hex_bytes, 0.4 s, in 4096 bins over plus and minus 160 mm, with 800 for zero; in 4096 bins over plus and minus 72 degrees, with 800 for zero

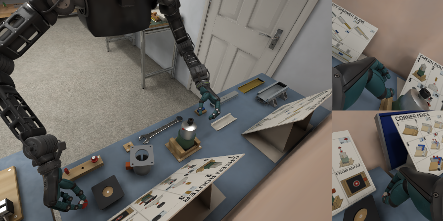R -227 640 191, 71 70 -11, -16 0 -99, 2, tips 15 33 124, 16 57 126, 6 44 69, -10 40 61. L 224 541 533, -35 47 -81, -91 1 40, 30, tips 15 -24 125, 21 -69 125, 4 -69 125, -12 -70 122. Camera 695, 6 71 71, 100 -9 0

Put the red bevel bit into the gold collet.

A2B71C71B8148007EDFFF8008008007FF7F18038018017EA80080D7F7800800800800800800B02800800800800800800800800800800800800
